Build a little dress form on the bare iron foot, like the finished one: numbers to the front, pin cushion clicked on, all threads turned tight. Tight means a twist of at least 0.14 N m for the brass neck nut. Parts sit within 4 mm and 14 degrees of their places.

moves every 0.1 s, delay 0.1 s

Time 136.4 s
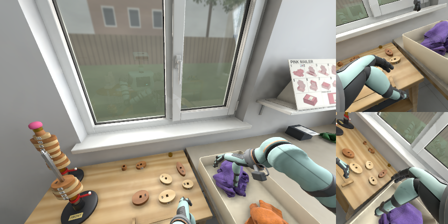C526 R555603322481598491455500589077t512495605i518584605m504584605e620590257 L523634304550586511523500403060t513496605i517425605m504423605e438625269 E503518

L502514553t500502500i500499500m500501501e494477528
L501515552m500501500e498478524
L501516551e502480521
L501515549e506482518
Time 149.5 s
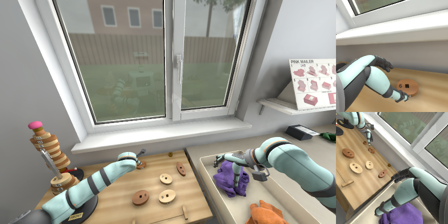C526 R555603322481598491455500589077t512495605i518584605m504584605e620590256 L453640371531586541579500439067t513501605i518421605m503421605e406603281 E503518

L509516507500498500500
hold
L502500498
hold
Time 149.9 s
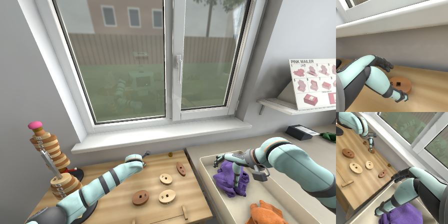C526 R555603322481598491455500589077t512495605i518584605m504584605e620590256 L456647374530586541581500441067t513501605i518421605m503421605e414605284 E503518

hold
hold
L500504500t500498500i500501500m500501500
L501509501t500494500i500504500m500503500
L501512500t500499500i500501500m500501500
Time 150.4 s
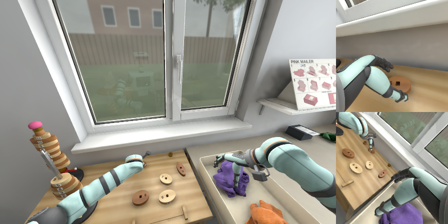C526 R555603322481598491455500589077t512495605i518584605m504584605e620590256 L456648374530586541581500441067t513501605i518421605m503421605e415606284 E503518

L500512499t500494500i500505500m500503500
L499509499t500499500i500502500
L500505499t500497500i500502500
Lt500489500i500507500m500505500
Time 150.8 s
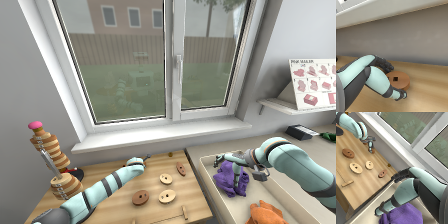C526 R555603322481598491455500589077t512495605i518584605m504584605e620590256 L456653375530586541581500441058t513496605i518426605m503424605e416607284 E503518

L499499499t500499500i500502500m500501500
Lt500493500i500506500m500503500
Lt501487498i500510499m500506499
Lt501480496i500514498m500509499
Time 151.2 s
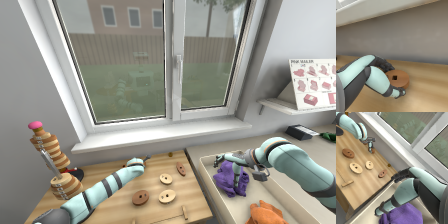C526 R555603322481598491455500589077t512495605i518584605m504584605e620590256 L456654375530586541581500441050t513491605i518430605m503426605e417607283 E503518

hold
Lt501480496i500515498m500509499
hold
L500499499i499514498
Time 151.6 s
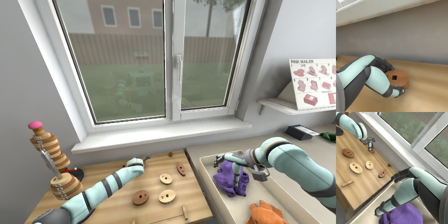C526 R555603322481598491455500589077t512495605i518584605m504584605e621590256 L456654375530586541581500441045t513488604i518432605m503429605e417607283 E503518

L500497499
L499484499
L497470498e491491503
L491459492501501500500e481488500
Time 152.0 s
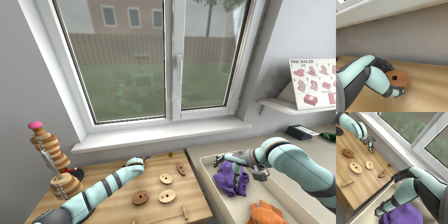C526 R555603322481598491455500589077t512495605i518584605m504584605e620590256 L456651375530586541581500441045t513489604i517433605m503430605e416607283 E503518

L484452487500502500500e474488495
L476450481500503500500e468487491
L471450477500503500500e464484487
L469451475500503500500e464482485
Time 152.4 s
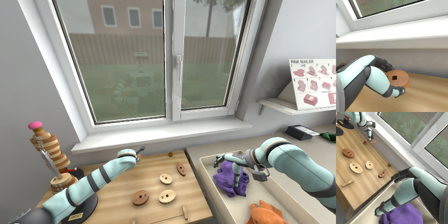C526 R555603322481598491455500589077t512495605i518584605m504584605e620590256 L450632369531586541579500439045t513489604i517433605m503430605e405602281 E503518

L470451474500503500500e465479484
L470452474499504500500e466475483
L471451474499504500500e468471482
L471451473500504500500e469468480
